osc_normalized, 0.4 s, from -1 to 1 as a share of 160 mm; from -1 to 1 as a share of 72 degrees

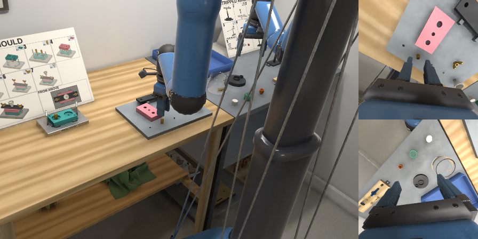R 486 -325 198, 0 0 -100, 30 96 0, 94. L 364 133 75, 0 0 -100, 61 -79 0, 32. Base. Camera -693 681 844, 71 -42 -56, -45 -89 10

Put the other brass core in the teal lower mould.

[0.000, 0.000, 0.000, 0.000, 0.000, 0.000, -1.00, 0.005, 0.003, -0.157, -0.004, 0.005, 0.000, 0.33, 0.000, 0.000, 0.000]
